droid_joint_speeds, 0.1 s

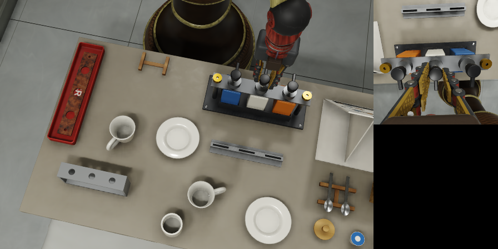R joints -49 21 29 84 0 46 27, 429 464 192, 0 0 -100, 38 -93 0, 25. Torso joints 255. Camera 965 582 1221, -29 -19 -94, -57 82 0

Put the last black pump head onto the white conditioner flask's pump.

[0.00, 0.04, 0.02, -0.01, 0.00, -0.05, 0.00, 0.84, 0.000]
